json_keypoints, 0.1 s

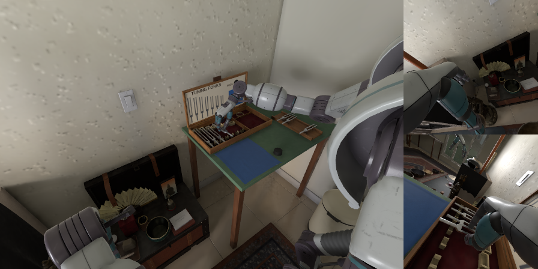R 723 -238 59, 1 16 -99, 29 94 16, 6, tips 22 39 153, 24 76 155, 9 56 79. L 563 544 160, 0 0 -100, -100 0 0, 119, tips 21 13 152, 30 -130 154, 6 -130 154. Base. Camera 146 517 748, 56 -56 -61, -73 -68 -5
{"right": {"points": [722.7, -257.4, 177.7, 719.5, -250.1, 57.3, 727.2, -225.4, 61.4], "thumb": [22.0, 39.5, 152.8], "index": [24.4, 76.2, 154.7], "middle": [9.0, 56.1, 79.0]}, "left": {"points": [563.3, 543.6, 279.7, 493.4, 543.7, 159.9, 632.4, 543.7, 159.5], "thumb": [21.4, 13.5, 151.9], "index": [29.9, -129.6, 153.6], "middle": [5.7, -130.1, 154.5]}, "base": [0.0, 0.0, 0.000]}

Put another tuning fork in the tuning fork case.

{"right": {"points": [724.9, -257.6, 174.8, 722.6, -247.6, 54.8, 728.4, -228.7, 57.9], "thumb": [24.2, 54.4, 148.7], "index": [26.5, 61.1, 150.0], "middle": [9.0, 56.2, 79.0]}, "left": {"points": [562.3, 543.2, 280.7, 492.7, 543.2, 160.7, 631.7, 543.2, 160.6]}}
